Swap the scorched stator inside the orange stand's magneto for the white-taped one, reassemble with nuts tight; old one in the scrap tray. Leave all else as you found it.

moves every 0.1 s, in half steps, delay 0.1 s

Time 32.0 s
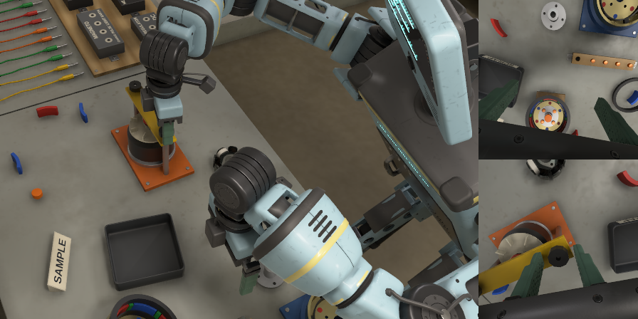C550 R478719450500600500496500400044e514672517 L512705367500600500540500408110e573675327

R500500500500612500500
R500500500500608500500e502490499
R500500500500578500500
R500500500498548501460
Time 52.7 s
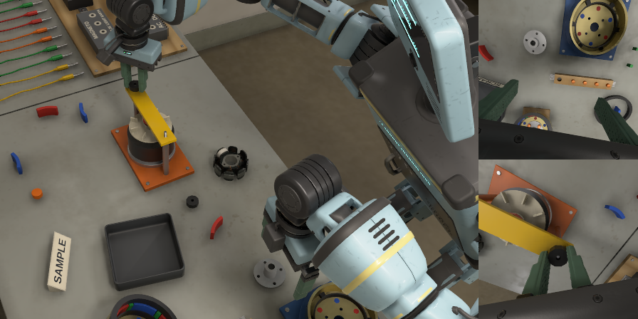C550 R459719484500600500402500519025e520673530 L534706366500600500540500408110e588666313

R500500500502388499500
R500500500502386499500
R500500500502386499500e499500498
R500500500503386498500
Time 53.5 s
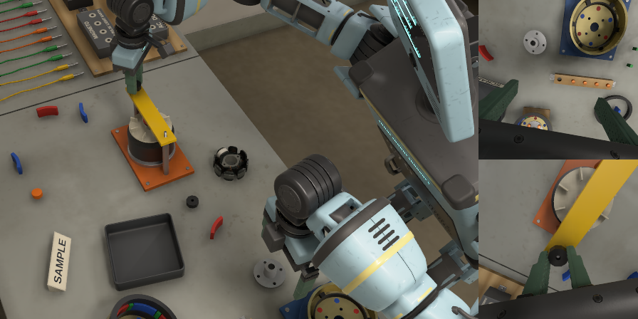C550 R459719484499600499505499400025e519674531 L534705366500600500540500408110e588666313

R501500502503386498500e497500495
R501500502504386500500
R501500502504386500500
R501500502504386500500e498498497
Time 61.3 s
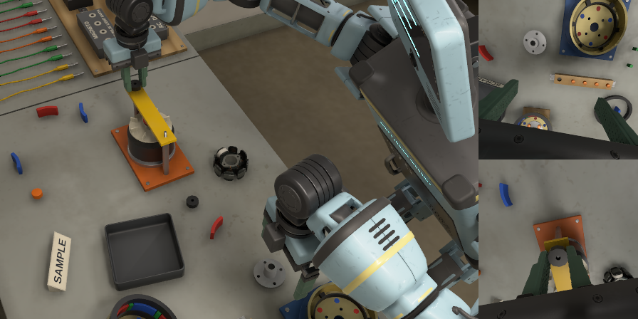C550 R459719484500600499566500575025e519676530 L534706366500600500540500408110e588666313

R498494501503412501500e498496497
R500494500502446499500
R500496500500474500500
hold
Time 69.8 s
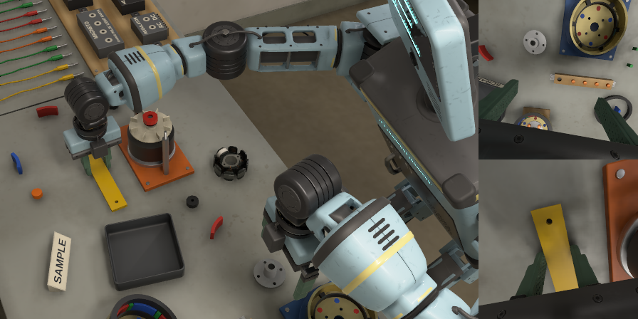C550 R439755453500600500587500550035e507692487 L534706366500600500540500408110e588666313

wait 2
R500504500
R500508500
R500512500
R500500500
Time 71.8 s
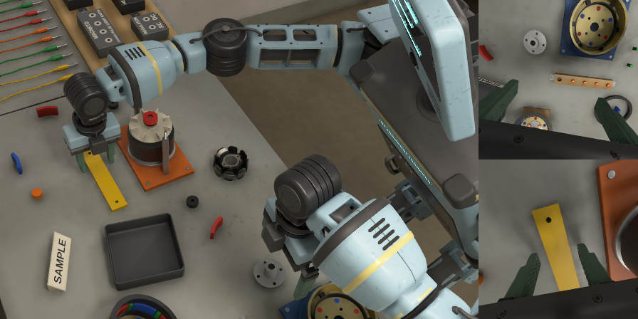C550 R439749453500600500594500534054e507690488 L534706366500600500540500408110e588666313

R511444507498600501500
R517446509498602501495e500466535
R523448512500600500500e505462539
R527450514500602500500
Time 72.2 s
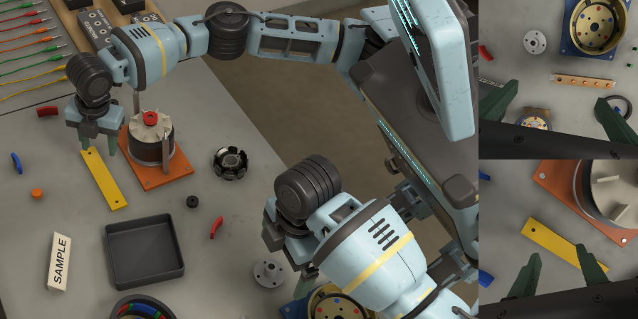C550 R443737455499600500592501460049e508682496 L534706366500600500540500408110e588666313

R530454515498602501500
R533458516497602499500
R536460518499602498500e510478545
R537462520500600500500e511476542
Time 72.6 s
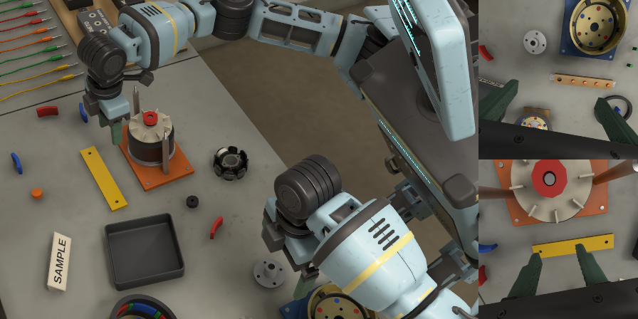C550 R451726459500600500530500405049e509678506 L534705366500600500540500408110e588666313

R540464520500602500500e516478546
R543468521498602501500e517480548
R544472523500602500500
R546472522499602498500
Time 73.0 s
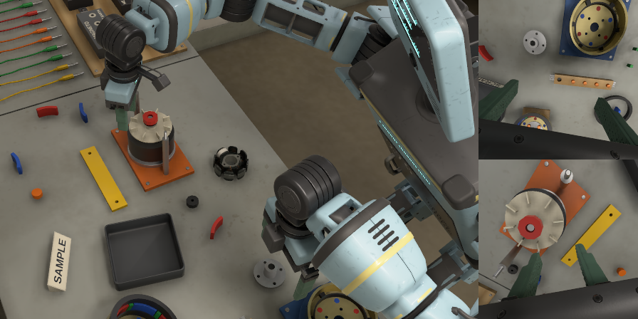C550 R459720463499600500465500407049e513673516 L534705366500600500540500408110e588666313

R546484522497598499500
R544496523498594501500e520496546
R531518517500592500500e514502531
R516538507500594500500e504512514
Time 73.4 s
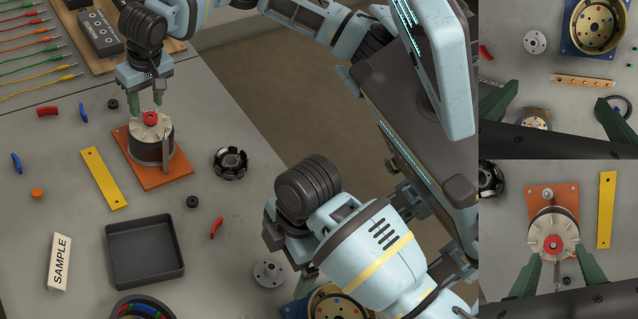C550 R468719467499600500412499453049e517673525 L534705366500600500540500408110e588666313

R503546501499574498500e502512508
R499538498499542498500e498512501
R500524500500516500500e497510499
hold
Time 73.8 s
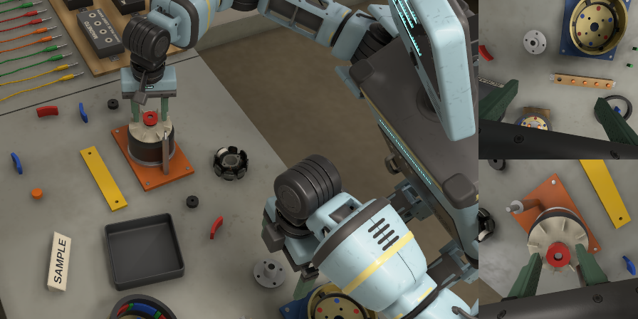C550 R468727467500600500401500488049e517676526 L534705366500600500540500408110e588665313

hold
R500500500500500500500
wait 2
R499500498500500500460
R499500498500500500460
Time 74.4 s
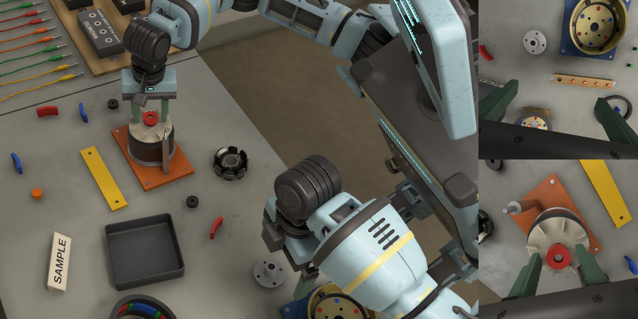C550 R468727467500600500401500488049e517676526 L534706366500600500540500408110e588665313

R500500500500500500460
R500500500500500500469
hold
R500500500500470500500
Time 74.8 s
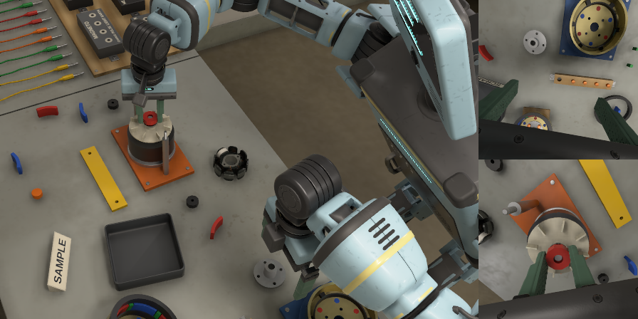C550 R468727467500600500401500488030e517676526 L534706366500600500540500408110e588665313

R500500500500424500500
R500500500500394500500e500502500
R500500500502386499500
R500500500502384499500
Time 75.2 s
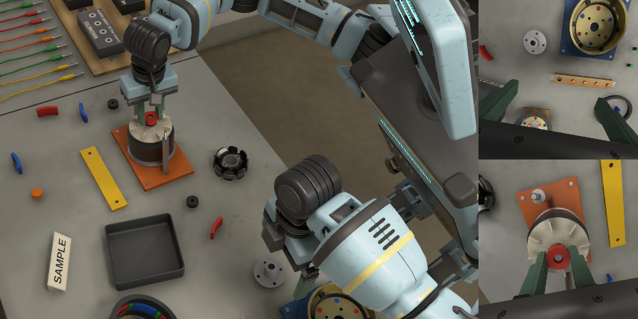C550 R468727467500600500423500436030e517677526 L534706366500600500540500408110e588666313

R500500500502386499500e499500498
R500500500502386499500
R500500500502384499500
R500500500502384499500e498502497
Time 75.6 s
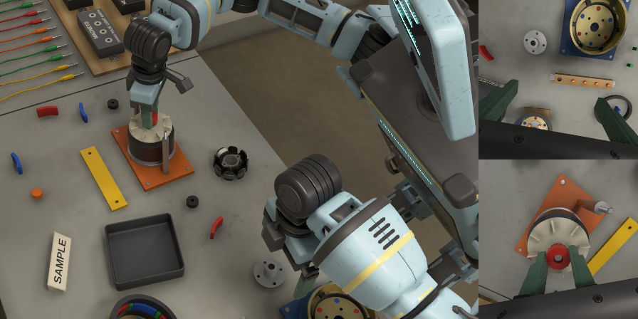C550 R468727467499600499499499400030e517678527 L534705366500600500540500408110e588666313

R500500500502386499500
R500500500502386499500
R500500500503386501500e497502495
R500500500503386501500
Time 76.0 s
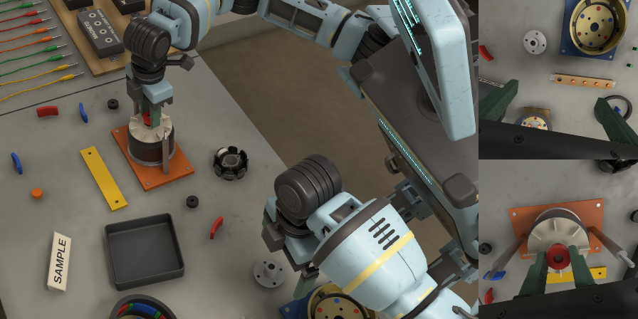C550 R468727467500600499575499434030e517679527 L534706366500600500540500408110e588666313

R499500498503386501500e496500493
R499500498503386501500
R499500498503384501500e498498497
R500500500503384501500
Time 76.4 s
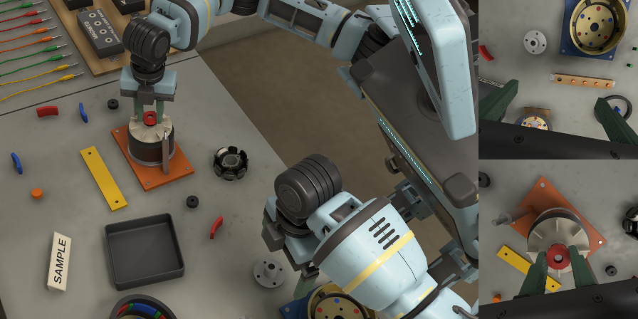C550 R468727467501600499599500514030e516679526 L534705366500600500540500408110e588665313

R500500500503386501500
R500500500503386501500e499500498 Le500502500
R499500498501386502500
R499500498501386502500
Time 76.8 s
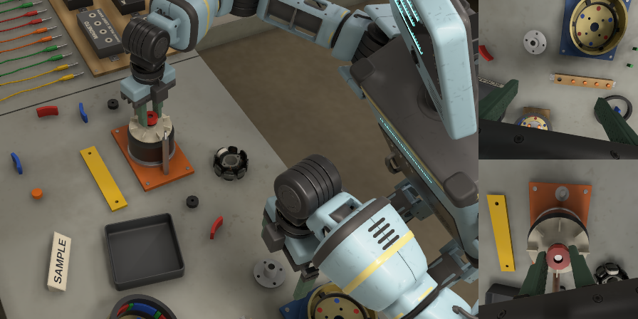C550 R468727467501600499545500589030e516680526 L534706366500600500540500408110e588666313

R500500500501386502500e500500500 Le502500499
R500500500501386502500
R500500500501388502500
R500500500501406502500e498498501
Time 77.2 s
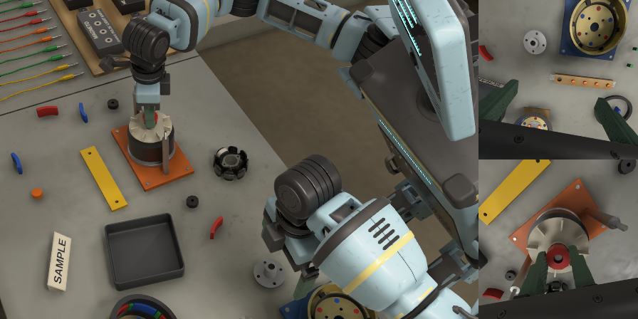C550 R468727467501600500462500592030e516680526 L534706366500600500540500408110e588665313

R500500500501440502519
R500500500501470502500
hold
R500502500500498500500
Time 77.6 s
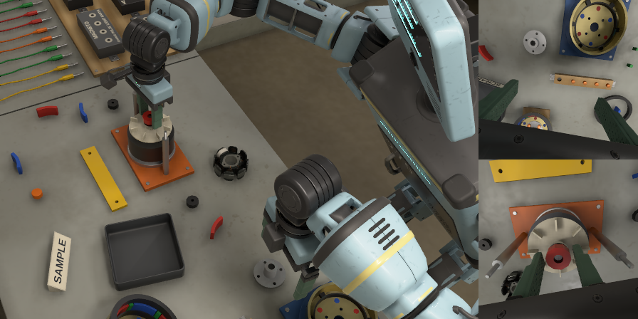C550 R468727467500600500437500578049e516680526 L534706366500600500540500408110e588666313

hold
R500500500500530500500
R500498500501576502500
R500500500501604502500e501498502
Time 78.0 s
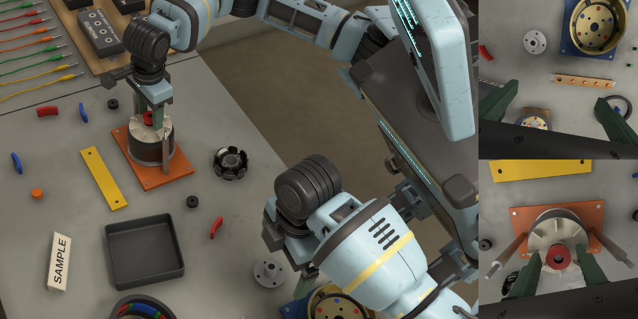C550 R468727467500600500451500587049e516680526 L534706366500600500540500408110e588666313

R500500500498612501500
R500500500498614501500e501494502
R500502500500614500500
R499500498500612500500
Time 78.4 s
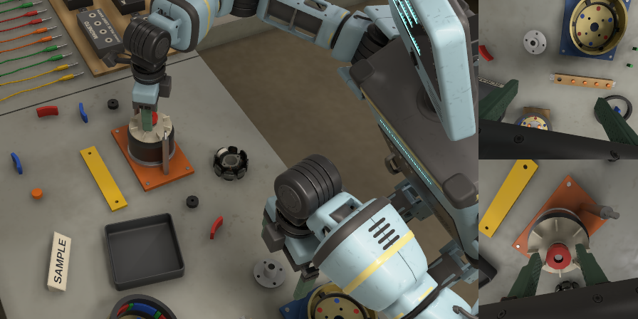C550 R468727467500600500532500595049e516679526 L534705366500600500540500408110e588665313

R500500500500614500500e500496500 Le502502499
R498498501500614500500
R500498500500612500500
R500500500499614503500e503494501
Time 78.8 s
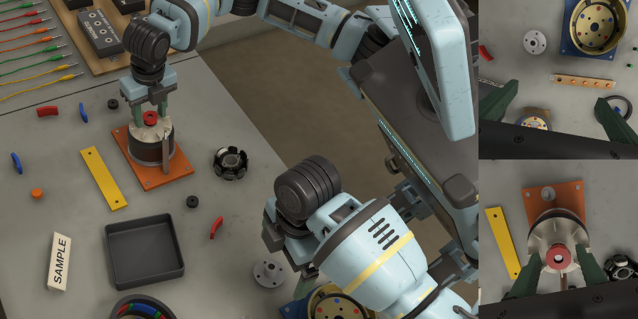C550 R468727467500600500592500538049e516679526 L534706366500600500540500408110e588665313

R500502500501614502500
R500500500500614500500
R500500500498614501500e499498498
R500500500498612501500
